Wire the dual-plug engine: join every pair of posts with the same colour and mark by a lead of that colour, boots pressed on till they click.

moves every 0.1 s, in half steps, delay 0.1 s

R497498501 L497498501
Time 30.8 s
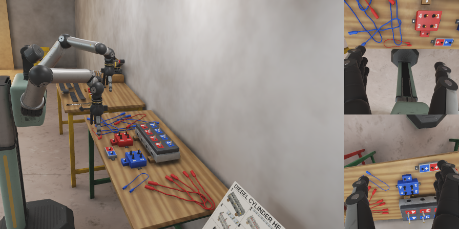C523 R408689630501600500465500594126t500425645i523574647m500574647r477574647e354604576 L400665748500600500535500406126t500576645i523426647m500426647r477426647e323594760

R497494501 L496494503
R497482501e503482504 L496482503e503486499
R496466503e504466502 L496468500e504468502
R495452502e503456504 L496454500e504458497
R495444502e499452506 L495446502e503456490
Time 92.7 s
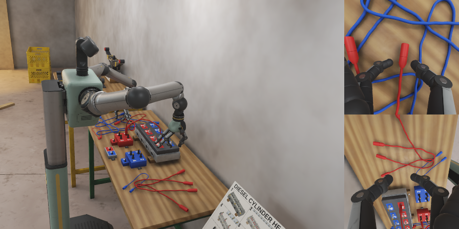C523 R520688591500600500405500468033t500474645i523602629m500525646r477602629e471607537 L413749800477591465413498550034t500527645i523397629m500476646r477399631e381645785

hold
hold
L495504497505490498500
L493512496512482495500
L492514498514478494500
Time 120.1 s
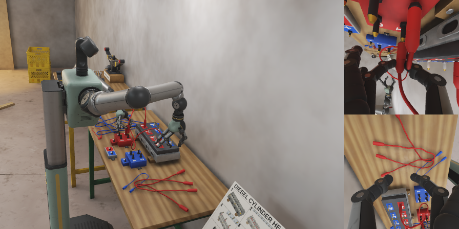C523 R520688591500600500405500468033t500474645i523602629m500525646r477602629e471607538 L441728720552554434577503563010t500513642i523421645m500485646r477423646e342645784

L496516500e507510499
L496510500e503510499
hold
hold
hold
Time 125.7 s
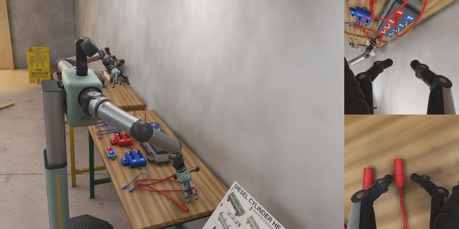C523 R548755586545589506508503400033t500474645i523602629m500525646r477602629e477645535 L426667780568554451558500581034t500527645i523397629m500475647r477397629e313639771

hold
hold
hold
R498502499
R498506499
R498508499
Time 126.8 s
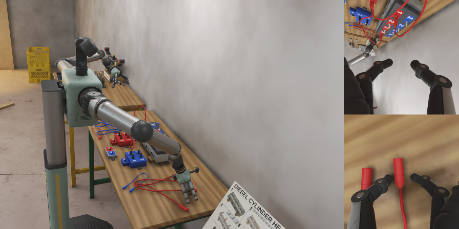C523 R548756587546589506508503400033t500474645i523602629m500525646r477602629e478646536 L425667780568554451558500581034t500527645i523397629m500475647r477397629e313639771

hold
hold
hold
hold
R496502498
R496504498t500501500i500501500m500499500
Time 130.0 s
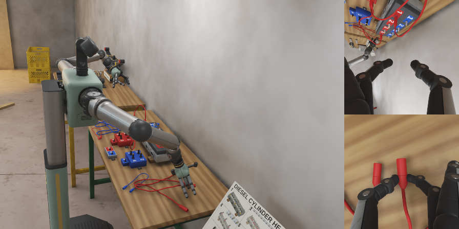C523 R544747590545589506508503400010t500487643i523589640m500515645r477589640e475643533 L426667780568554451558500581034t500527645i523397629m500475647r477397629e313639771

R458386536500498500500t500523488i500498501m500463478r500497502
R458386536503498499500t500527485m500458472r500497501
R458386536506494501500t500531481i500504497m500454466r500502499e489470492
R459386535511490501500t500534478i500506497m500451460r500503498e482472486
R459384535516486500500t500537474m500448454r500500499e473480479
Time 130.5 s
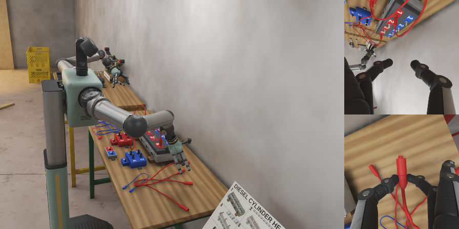C523 R533716601545589510511506401010t500487643i523583644m500515645r477583643e470636528 L425667780568554451558500581034t500527645i523397629m500475647r477397629e313639771

R457386534519482499500r500502498
R457384534522480498500
R459388535522480498500i500499501
R461388536522480496500
R461386536523478494500
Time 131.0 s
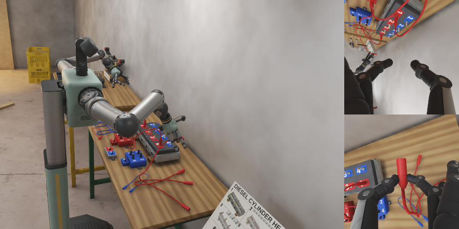C523 R521685611544584533527523406010t500488643i523588641m500515645r477583644e462633521 L425667780568554451558500581034t500527645i523397629m500475647r477397629e313639771

R461386536524478493500i500501499
R460388537524478490500
R461388536524476490500
R461388536523476487500
R461388536523478483500
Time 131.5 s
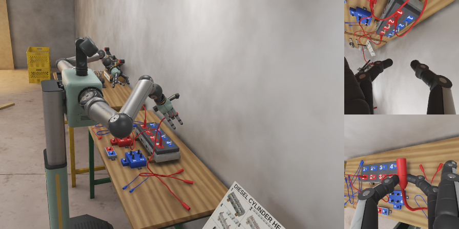C523 R511654622541570558547538421010t500488643i523584643m500515645r477583644e456633518 L425667780568554451558500581034t500527645i523397629m500475647r477397629e313639771

R461388538522480480500
R464388538522482480500
R476386537524486476500
R496390534526492473500
R534404525526506473500e504484505
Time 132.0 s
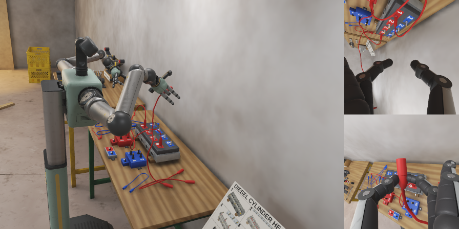C523 R502623633541548578568541439010t500488643i523584643m500515645r477583644e456630518 L425667780568554451558500581034t500527645i523397629m500475647r477397629e313639771

R567426515526516477500
R568454505519518485500
R554486497512514495500
R528496494506508497500
hold
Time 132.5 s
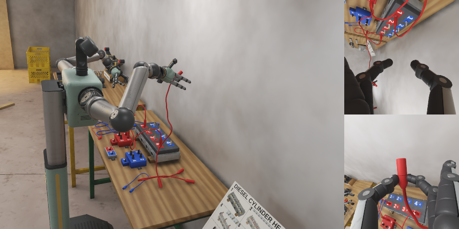C523 R516606637555526579568540439010t500488643i523584643m500515645r477583644e458627520 L426667780568554451558500581034t500527645i523397629m500475647r477397629e313639771

hold
hold
hold
hold
hold
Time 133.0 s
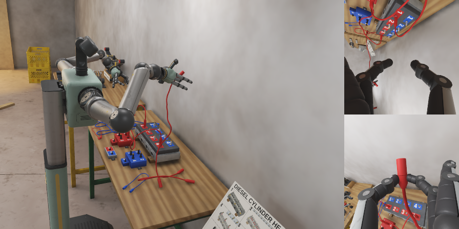C523 R517605636557524579568540439010t500488643i523584643m500515645r477583644e458628520 L425667780568554451558500581034t500527645i523397629m500475647r477397629e313639771

hold
R501478489
R506454480
R513432471
R521416466
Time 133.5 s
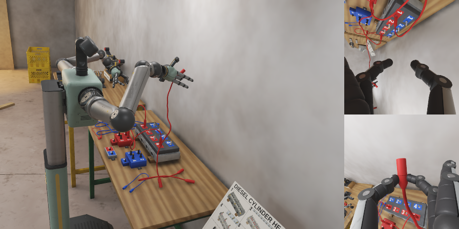C523 R518601634557524579568540439010t500488643i523584643m500515645r477583644e458626520 L425667780568554451558500581034t500527645i523397629m500475647r477397629e313639771

R535412464503502499500
R545422467504504497500e509466516
R546450477504506497500
R536476488505506498500
R522494493
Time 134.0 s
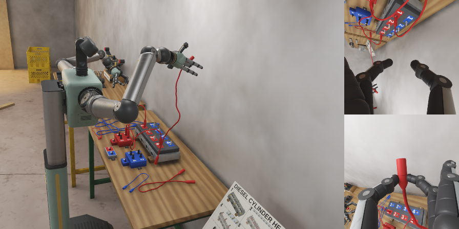C523 R528581626559522578567541438010t500488643i523584643m500515645r477583644e461618524 L425667780568554451558500581034t500527645i523397629m500475647r477397629e313639771

R505498496501502498500
R497498496501502498500
hold
hold
Rt500536475m500447453
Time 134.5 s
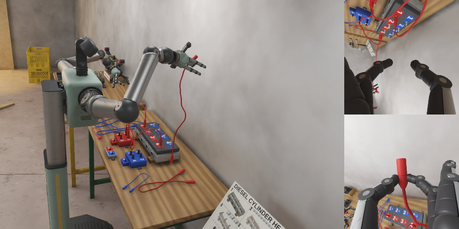C523 R531581626560520577566542438010t500488643i523584643m500515645r477583644e462618524 L425667780568554451558500581034t500527645i523397629m500475647r477397629e313639771

hold
hold
hold
hold
hold
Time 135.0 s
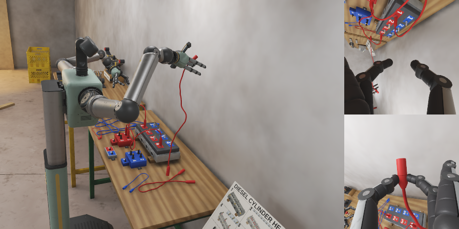C523 R531581626560520577566542438010t500488643i523584643m500515645r477583644e462618524 L425667780568554451558500581034t500527645i523397629m500475647r477397629e313639771

hold
hold
hold
hold
hold
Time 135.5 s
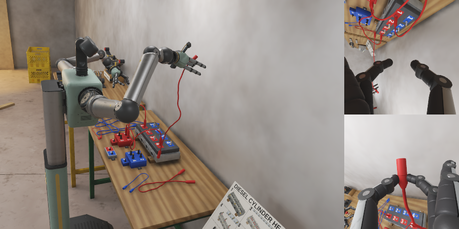C523 R531581626560520577566542438010t500488643i523584643m500515645r477583644e462618524 L425667780568554451558500581034t500527645i523397629m500475647r477397629e313639771

hold
hold
hold
hold
hold
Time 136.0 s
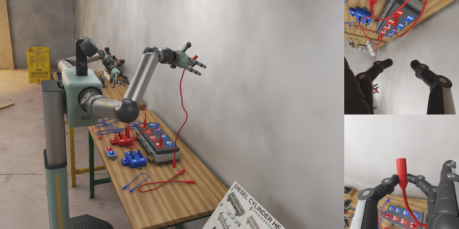C523 R531581626560520577566542438010t500488643i523584643m500515645r477583644e462618524 L425667780568554451558500581034t500527645i523397629m500475647r477397629e313639771

hold
hold
hold
hold
hold
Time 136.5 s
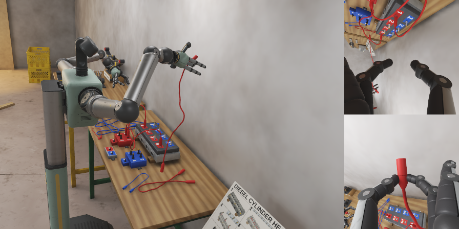C523 R531581626560520577566542438010t500488643i523584643m500515645r477583644e462618524 L425667780568554451558500581034t500527645i523397629m500475647r477397629e313639771

hold
hold
hold
hold
hold
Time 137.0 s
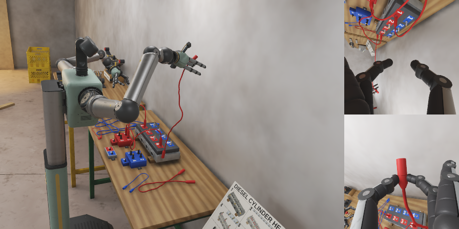C523 R531581626560520577566542438010t500488643i523584643m500515645r477583644e462618524 L425667780568554451558500581034t500527645i523397629m500475647r477397629e313639771

hold
hold
hold
hold
hold
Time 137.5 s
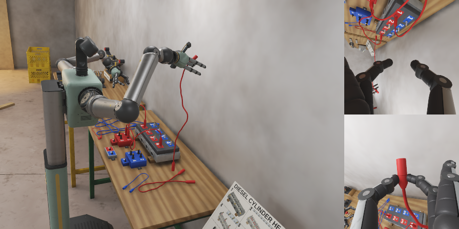C523 R531581626560520577566542438010t500488643i523584643m500515645r477583644e462618524 L425667780568554451558500581034t500527645i523397629m500475647r477397629e313639771

hold
hold
hold
R521508491
R547520484
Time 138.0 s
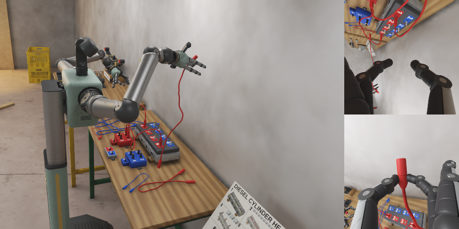C523 R531581626560520577566542438010t500488643i523584643m500515645r477583644e462618524 L425667780568554451558500581034t500527645i523397629m500475647r477397629e313639771

R578538478
R595554476
R593570479501504503500
R585582484499508506500
R574592494495512509500
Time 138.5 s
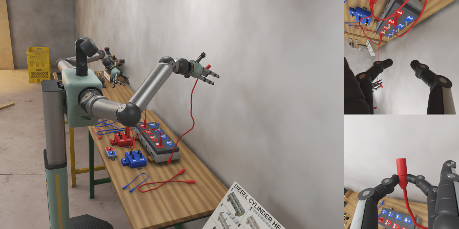C523 R552593621561521577565542437010t500488643i523584643m500515645r477583644e464623525 L426667780568554451558500581034t500527645i523397629m500475647r477397629e313639771

R562598503494516511500
R539604521495520518500t500535476m500447452e518502514
R518606534495522522500e518494517
R490602549497520523500
R464596560499520522500t500534478m500449455
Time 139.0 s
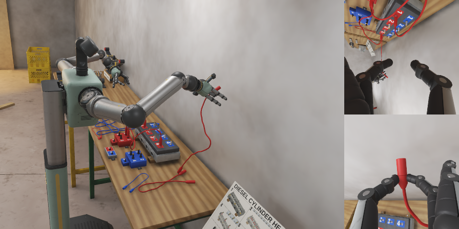C523 R567621624568533565548547426010t500487643i523584643m500515645r477583644e468625528 L426667779568554451558500581034t500527645i523397629m500475647r477397629e313639771

R443584565498524524500t500530482m500452462r500505497
R432574568498528529500t500526486i500502499m500457469r500503498
R427568570505532532500t500521490m500463477r500502499e544462562
R427564568515534535500i500503498m500462476r500502498e543462568
R434558560523534537500t500526486i500503498m500458470r500504497e539472564
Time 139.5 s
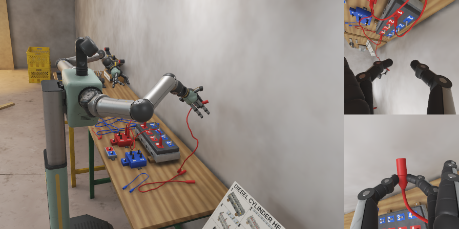C523 R553645642571551549516556419010t500487643i523584643m500515645r477584643e477620538 L425667780568554451558500581034t500527645i523397629m500475647r477397629e313639771

R443550551529532538500t500530482i500503498m500454464e532482555
R450544543536530539500t500534478m500451458r500505497e524494540
R454542539537528540500t500530483i500503498m500455466r500505497e519504528
R456538536538524539500t500524487i500501500m500460473r500503498e514512516
R460536533541522538500t500519492i500501499m500467481e510520507
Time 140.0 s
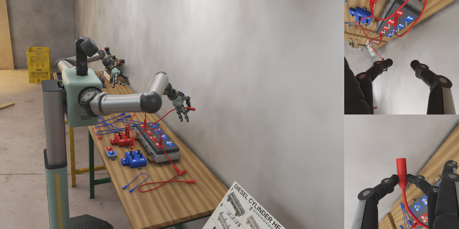C523 R537659657564562546471575440010t500487643i523585642m500515645r477585643e485616551 L425667780568554451558500581034t500527645i523397629m500475647r477397629e313639771

R462532532542522536500t500516493i500502499m500470483r500502499
R463530530542522536500i500501499m500470484
R463530528542522536500i500499500r500505497
R463530528542520536500i500500499
R464530529542520536500i500498501
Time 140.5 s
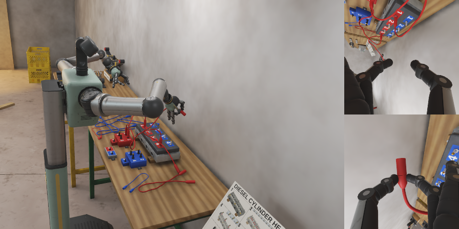C523 R527669667553562558436574480011t500486644i523585642m500515645r477586642e487623551 L425667780568554451558500581034t500527645i523397629m500475647r477397629e313639771

R464530529542522536500i500496502
R462532529543524534500e504536497
R461532531543524534500e507532504
R458534532541526533500i500497501e506536510
R455536533539528532500e515548519
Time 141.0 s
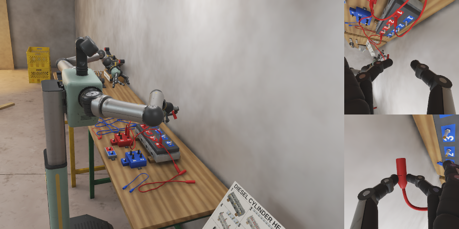C523 R517677677548552570416549521011t500486644i523581644m500515645r477588641e488633550 L425667780568554451558500581034t500527645i523397629m500475647r477397629e313639771

R452536538539530530500e521552534
R449540541538532527500i500498501
R445542539532532521500t500520491m500468482
R444536536526530516500t500519491m500471485
R444538533520526513500e519544578
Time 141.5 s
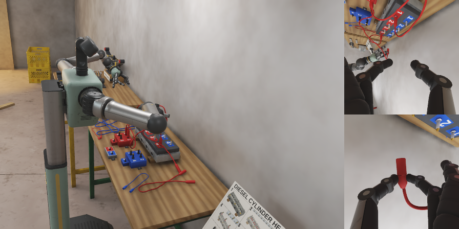C523 R505688688557541571419513557011t500486644i523578645m500515645r477588641e493647562 L425667780568554451558500581034t500527645i523397629m500475647r477397629e313639771

R432550538510518512500e519540592
R422560549501508512500e511544606
R413566558498502508500e513506632
R414562554t500521489m500468482e508472647
R433546537e496474618
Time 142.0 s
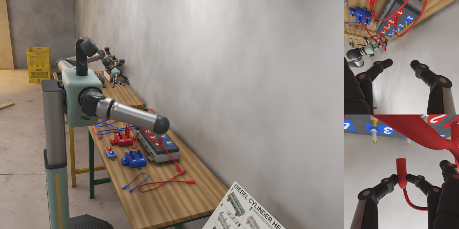C523 R486704701562543566427500569011t500486644i523577646m500515645r477588641e497657589 L425667780568554451558500581034t500527645i523397629m500475647r477397629e313639771

R455530521t500525486m500463477e490500570
R484516517499500502500t500529483m500458472e494522524
R510506519t500532480m500454466e495532497
R522500518t500535477m500450460e497532489
R518496517t500538473m500447454e498522492
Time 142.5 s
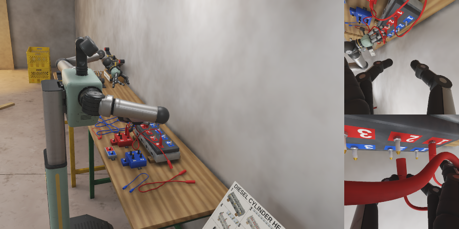C523 R477712709562543566427500569010t500487643i523577646m500515645r477588641e496656607 L425667780568554451558500581034t500527645i523397629m500475647r477397629e313639771

R508498511e498514495
Re498506499
hold
hold
hold
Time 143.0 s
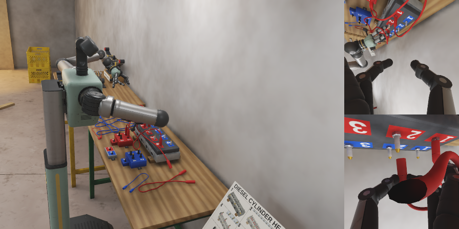C523 R480712712562543566427500568010t500488643i523577646m500515645r477588641e496659606 L425667780568554451558500581034t500527645i523397629m500475647r477397629e313639771

hold
R499498497
hold
hold
hold
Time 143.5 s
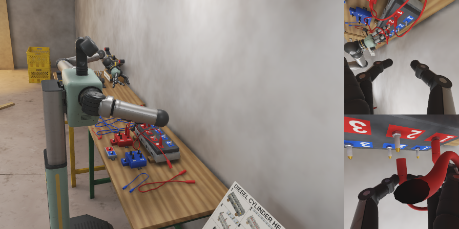C523 R480711712562543566427500568010t500488643i523577646m500515645r477588641e496658606 L425667780568554451558500581034t500527645i523397629m500475647r477397629e313639771

R500498496
R500500496
R506508494501500503500e500502496
R508514493503500504500e499502493
R506514494e501496503
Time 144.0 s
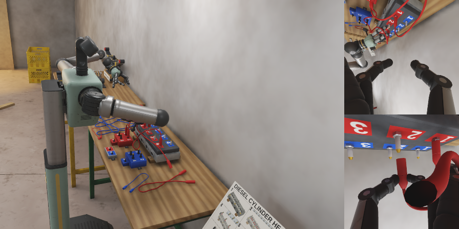C523 R480712712561543566427499568010t500488643i523577646m500515645r477588641e496658605 L425667780568554451558500581034t500527645i523397629m500475647r477397629e313639771

R500516496t500534476i500499500m500449459e498486512
R498514499500500500500t500530481i500496501m500454467r500498501e500482516
R499514497t500525486i500495502m500460475r500496502e500490513
Rt500522488m500464479r500498501
Rt500520490i500499500m500467482r500498501
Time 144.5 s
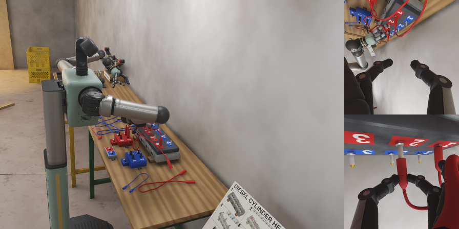C523 R481716711561544566427498568010t500488643i523574647m500515645r477586642e496654608 L425667780568554451558500581034t500527645i523397629m500475647r477397629e313639771

Rt500517492i500502499m500470485r500498501
Ri500504498
hold
R499500497
hold
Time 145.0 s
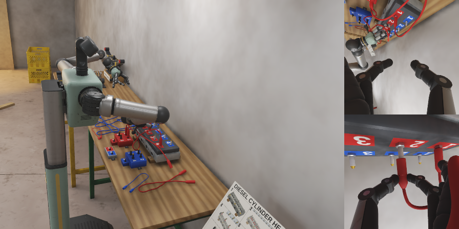C523 R481717711561544566427498568011t500487644i523575646m500516646r477583643e496654608 L425667780568554451558500581034t500527645i523397629m500475647r477397629e313639771

R497506496
R497516496
R499522497t500518491i500502499
R500526496t500520490m500467482
R500528496t500524487m500462477
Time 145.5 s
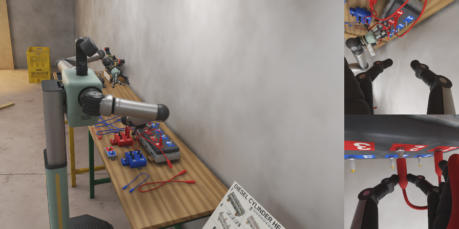C523 R481720711561543566427498568011t500487644i523576646m500516646r477583643e496652612 L425667780568554451558500581034t500527645i523397629m500475647r477397629e313639771

R500532496t500528484m500457471
R502526496t500531480m500453465
Rt500534477m500450459
R500516496t500537473m500447453
R500512496
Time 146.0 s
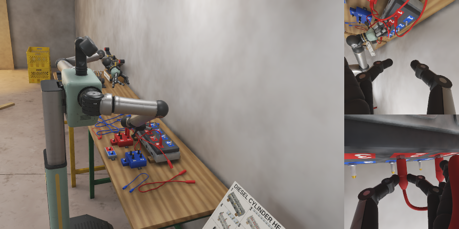C523 R481723712561542567427497569010t500488643i523577645m500516645r477583643e495649616 L425667780568554451558500581034t500527645i523397629m500475647r477397629e313639771

R498510495
Rt500536474
hold
hold
hold
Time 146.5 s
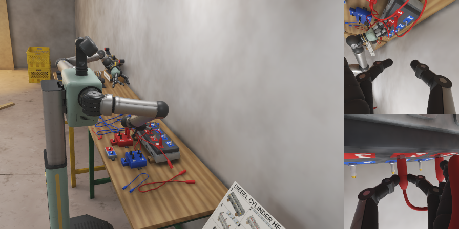C523 R481723712561543567427498568010t500488643i523577645m500516645r477583643e495650615 L425667780568554451558500581034t500527645i523397629m500475647r477397629e313639771

R498506495
R498504495i500501500m500447454
Rt500526484i500507497m500456470r500505497
R498504495t500504497i500516491m500483492r500514491
Rt500487502i500519489m500506501r500514490
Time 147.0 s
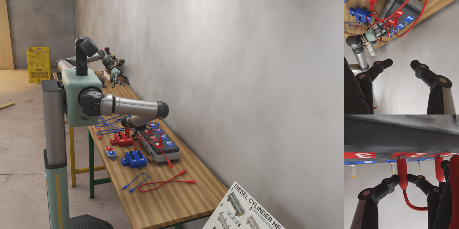C523 R481722711561543566427498568010t500488643i523580644m500516646r477585642e495650615 L425667780568554451558500581034t500527645i523397629m500475647r477397629e313639771

R500504496t500485502i500520487m500510501r500511492
Rt500484502i500517487m500511501r500506495
Rt500491502i500513489
Rt500497500i500509492m500503500r500505496
R496496495m500499500
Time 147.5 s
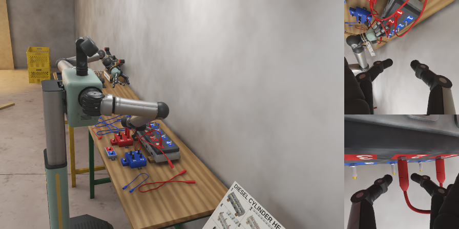C523 R481723711561544566427498568036t500472645i523605627m500526647r477596635e495651614 L426667780568554451558500581034t500527645i523397629m500475647r477397629e313639771

R485494485t500501500i500502498m500499500r500504497
R477492474i500501499m500499500r500504496
R474490468i500500501
R470488463i500498502r500504496
R458488455i500497503r500504496
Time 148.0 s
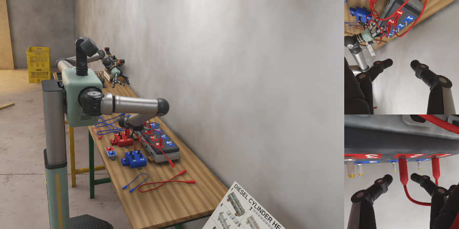C523 R477721706561544566427498568035t500473645i523607624m500525646r477599633e495646617 L425667780568554451558500581034t500527645i523397629m500475647r477397629e313639771

R450488444i500497503r500504496e492466528
R446486440r500505496e492476523
R448486440r500506495e497494514
R463490462r500507493e499504506
R481494485i500501499r500509492e500504504
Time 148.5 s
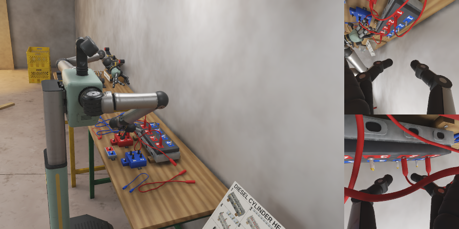C523 R465718692561544566428498569034t500473645i523603629m500525646r477593637e493638623 L426667780568554451558500581034t500527645i523397629m500475647r477397629e313639771

Rr500513488e497498505
R492498498i500501498r500517485
Ri500501499r500514487
Rr500510490
Ri500501499r500506493
